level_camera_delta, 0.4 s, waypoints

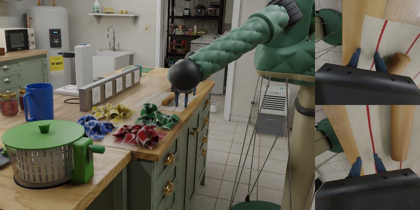R 210 458 1823, -1 100 0, -95 -1 33, 36. L 141 477 1633, 0 100 0, -95 0 32, 40. Base. Camera 1400, 1 28 96, 100 -2 0

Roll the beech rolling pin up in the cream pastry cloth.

R499517499500500500500 L500501500500500500500 B500500500
